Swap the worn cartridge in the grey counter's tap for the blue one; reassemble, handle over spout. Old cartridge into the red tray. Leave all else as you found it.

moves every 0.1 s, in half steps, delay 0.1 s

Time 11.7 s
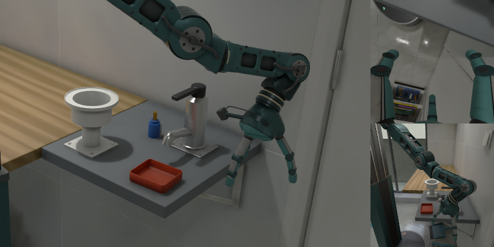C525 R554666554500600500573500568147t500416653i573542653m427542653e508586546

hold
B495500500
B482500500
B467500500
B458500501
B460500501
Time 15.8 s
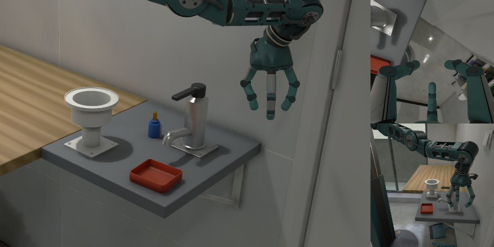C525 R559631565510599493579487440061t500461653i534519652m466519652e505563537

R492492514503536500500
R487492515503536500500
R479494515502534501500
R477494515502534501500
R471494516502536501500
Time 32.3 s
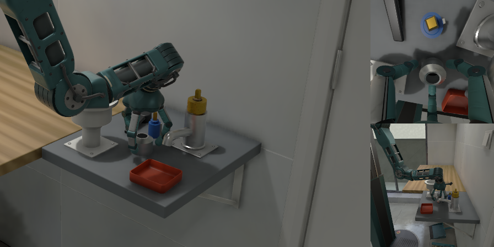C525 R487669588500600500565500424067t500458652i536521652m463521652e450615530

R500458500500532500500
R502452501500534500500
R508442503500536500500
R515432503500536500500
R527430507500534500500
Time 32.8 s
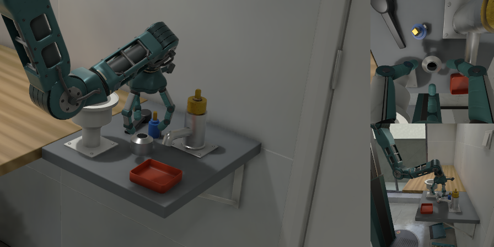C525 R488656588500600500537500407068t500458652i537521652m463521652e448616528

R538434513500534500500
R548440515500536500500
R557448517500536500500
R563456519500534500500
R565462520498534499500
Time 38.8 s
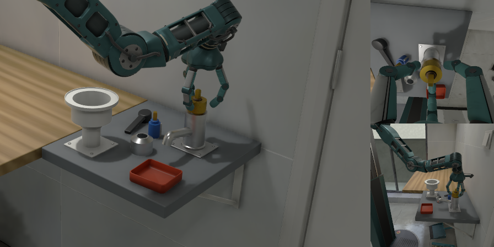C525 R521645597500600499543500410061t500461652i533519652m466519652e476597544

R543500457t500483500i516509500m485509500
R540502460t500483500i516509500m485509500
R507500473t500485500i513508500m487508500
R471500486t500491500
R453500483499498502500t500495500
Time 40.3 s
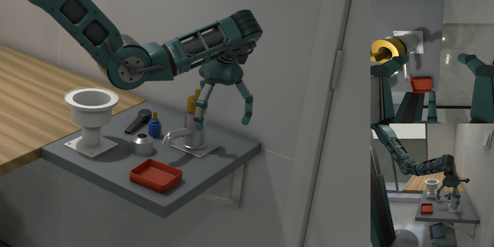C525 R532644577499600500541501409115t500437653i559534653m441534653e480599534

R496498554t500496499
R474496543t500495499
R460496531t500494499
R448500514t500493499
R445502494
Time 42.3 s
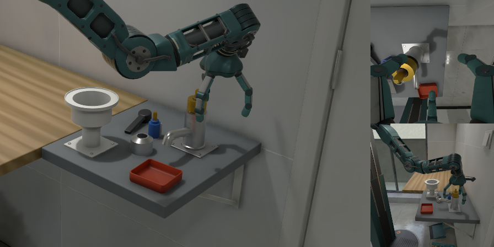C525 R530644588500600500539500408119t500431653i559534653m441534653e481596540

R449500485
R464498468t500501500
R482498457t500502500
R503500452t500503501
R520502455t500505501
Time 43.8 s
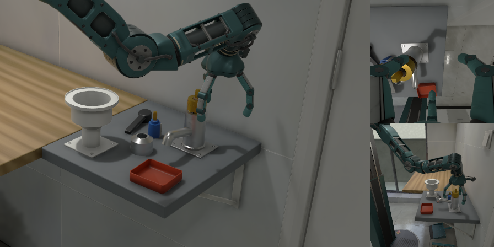C525 R531644588500600500539500408117t500435653i559534653m441534653e481596539

R445500490t500497499
R456500473
R474500458t500501500
R493500452t500503501
R513500455
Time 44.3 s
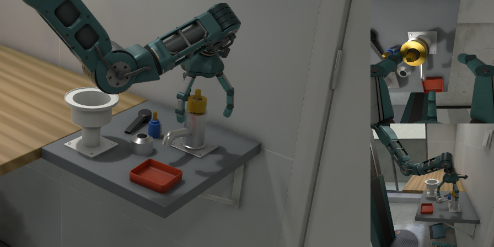C525 R520644583500600500540500409122t500427651i559534653m441534653e473604536

R531500461t500505501
R548500475t500507501
R558498495t500508501
R563500519
R552502538
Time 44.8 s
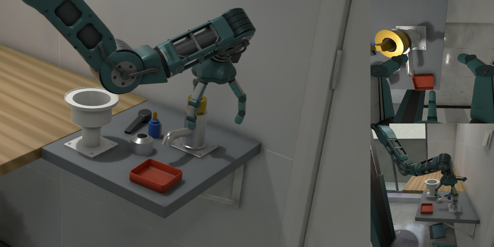C525 R528643575500600500542501409116t500436653i559534653m441534653e477602533

R526502549t500497500
R501498553t500496500
R478496543t500495500
R462498534t500494499
R451498519t500493499
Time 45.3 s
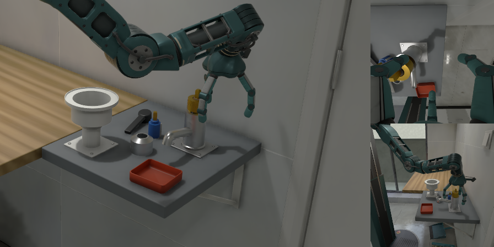C525 R532644587500600500540500408116t500436653i559534653m441534653e482596539

R444500502t500495499
R450500481
R462500470t500501500
R482500501t500502500
R497500538
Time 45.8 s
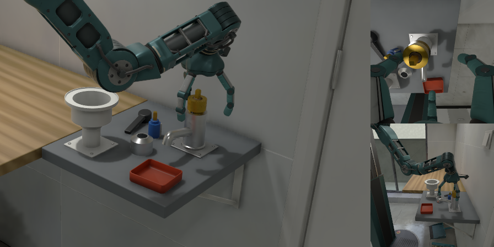C525 R520644585500600500540500408121t500429652i559534653m441534653e473603537

R502502538t500502501
hold
Rt500501500
hold
hold
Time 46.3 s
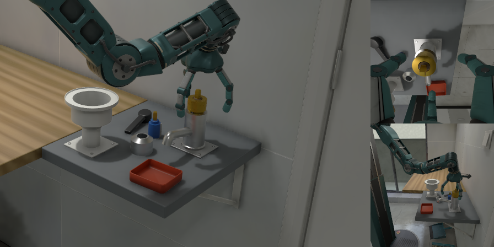C525 R520644591500600500540500409119t500431653i559534653m441534653e474601540

hold
R500500527
R499500549
R499498539
hold
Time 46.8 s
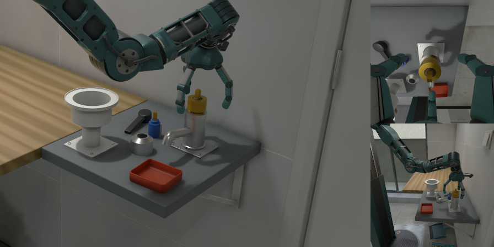C525 R520644597500600500541500409119t500431652i559534653m441534653e474599543

hold
hold
R501500498
hold
R510502493
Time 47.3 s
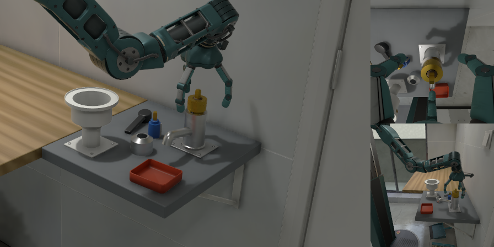C525 R520644598500600500540500409119t500431652i559534653m441534653e475599544

R527502473
R541502458
R546500454
R526500464
R488500486
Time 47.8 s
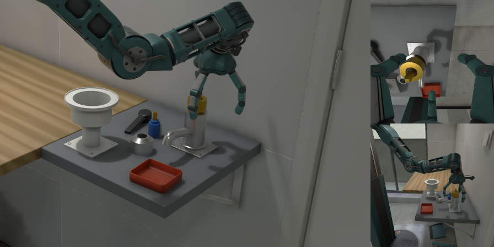C525 R528644589500600500540500409119t500431652i559534653m441534653e479597541

R463500490t500503501
R455500480t500505501
R466500465
R484500454t500506501
R505500452t500507501
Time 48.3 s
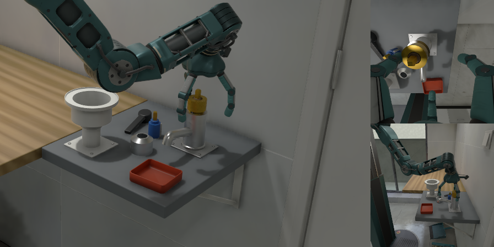C525 R520644584500600500541500409121t500428652i559534653m441534653e473603536

R525500456t500509501
R541500471t500510501
R554500487t500509501
R558500508
R547502527t500499500
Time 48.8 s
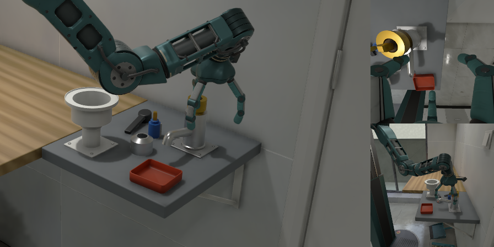C525 R527643576500600501542501409114t500438653i559534653m441534653e476602533

R529500538t500496500
R508498543t500494500
R489498542t500493500
R472498539t500492499
R459500529t500490499
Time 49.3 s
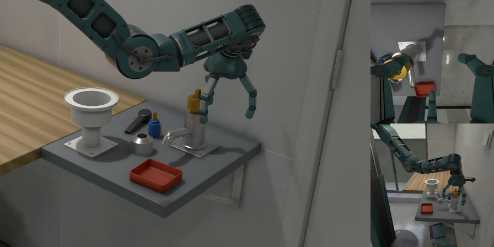C525 R533644585500600500540500408114t500438654i559534653m441534653e482596538

R447502516t500490498
R444500492
R454498474
R473500463t500501500
R492500457t500503500
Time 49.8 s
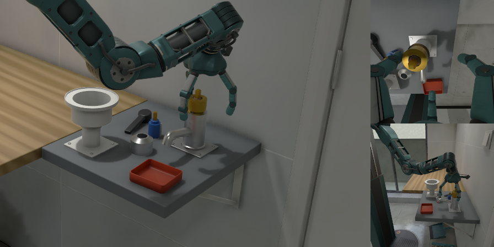C525 R521643586500600500540500409122t500427651i559534653m441534653e474602537

R511500458t500504501
R527500463t500507501
R541500471t500510502
R557500487t500512502
R563500509t500509502
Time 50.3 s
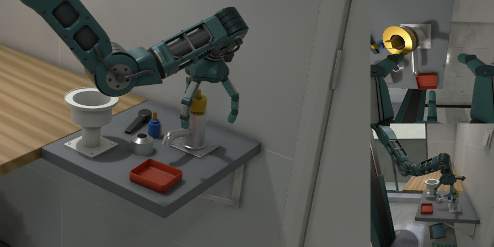C525 R523643576499600500544501410120t500430652i559534653m441534653e474604533

R559504531
R534506545
R506500549t500497500
R484494543t500496499
R468496534t500495499
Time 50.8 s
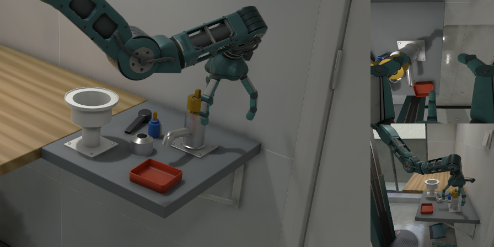C525 R533644585499600500541500409116t500436653i559534653m441534653e482596537

R460500521t500495499
R455502504
R457502488
R463500473
R475500487t500503500
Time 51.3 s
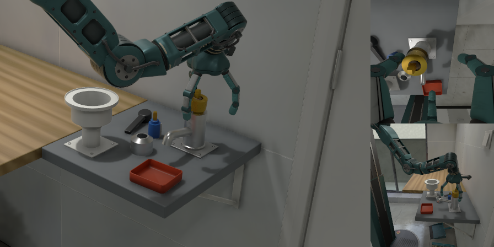C525 R522644587500600500540500409121t500429652i559534653m441534653e475601538

R488500523
R497500555
R500500564
R498502550
R498500523
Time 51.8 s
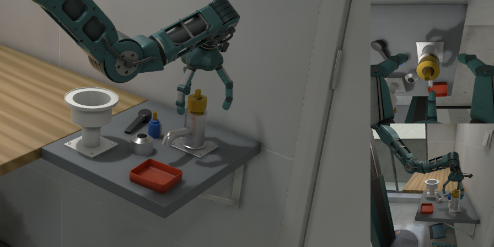C525 R520644596500600500541500409119t500432652i559534653m441534653e474600542

R499498504
hold
hold
R500500500
R499500502500506500500t500503501i498499500m502499500
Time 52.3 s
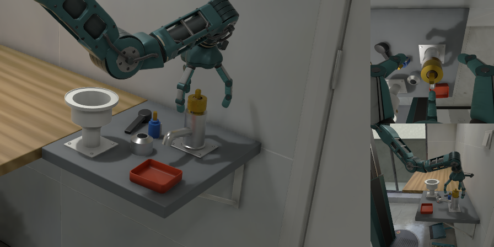C525 R520644598500600500540500409119t500432652i559534653m441534653e475599544

R500500500500536500500t500509501i493496500m507496500
R500500500500570500500t500511500i490494500m510494500
R498500499500592500500t500509500i490494500m510494500
R498500499498602499500t500506500i490494500m510494500
R499500502498598499500t500504500i490494500m510494500
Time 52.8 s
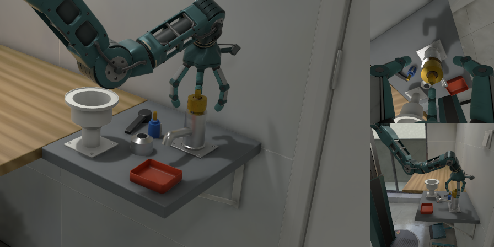C525 R520644598499600500486500401095t500443653i548528653m452528652e469603541

R499500502501586498500t500505500i490494500m510494500
R499504502501552498500t500507500i490494500m510494500
R500508500t500509500i489494500m510494500
Rt500512500i489494500m511494500
Rt500512500i489494500m511494500
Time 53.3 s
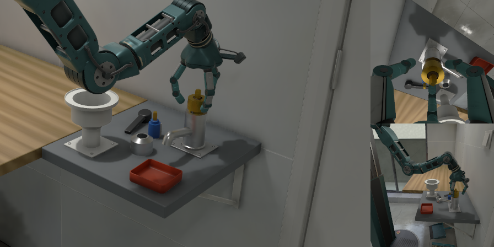C525 R520645598500600500440500420064t500454653i533519653m467519653e463607541

R500502500t500512500i495497500m509495500
Rt500512500i495497500m505497500
Rt500503500i497498499m502499499
R500500500500494500500t500506497i487492494m513493494
R500500500500468500500t500517492i472484485m527484485
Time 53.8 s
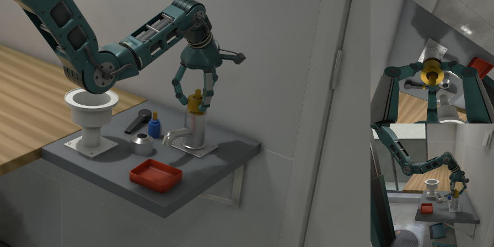C525 R520645598500600500440500420044t500469653i526515653m474515653e463607541

R502500501500436500500t500529485i461477472m539478472
R502498501500414500500t500529485i459477470m540477471
R502498501502404501500
R502498501502402501500
R502500501500400500500
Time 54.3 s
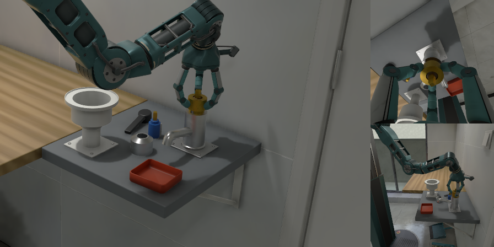C525 R520645598500600500505500400039t500471651i524514652m477514651e468604541

R502500501500400500500
R502498501500402503500
R502498501500408503500
R500496503500422500500
R499492502500452500500
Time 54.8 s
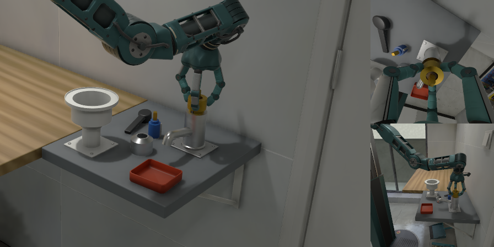C525 R520645598500600500581500441039t500471651i524514652m476514651e480592548

R499490502
R500492500
hold
hold
hold
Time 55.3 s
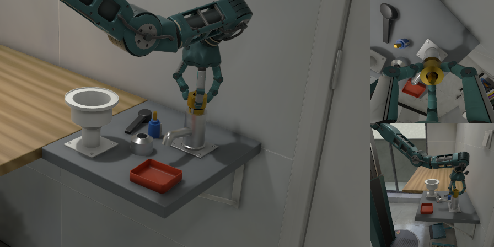C525 R520643598500600500588500453039t500471651i524514652m477514651e482588550

R501498498500504500500
R501494498500510500500
R501488498500512500500
R501482498500514500500
R501476498500520500500
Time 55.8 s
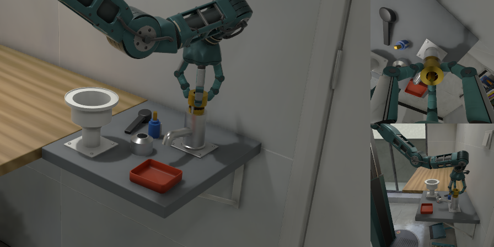C525 R520642598500600500585500447039t500471651i524514652m477514651e482589549

R500472500500528500500
R499468502500532500500
R498464499499534502500
R500460497500534500500
R500462490500534500500
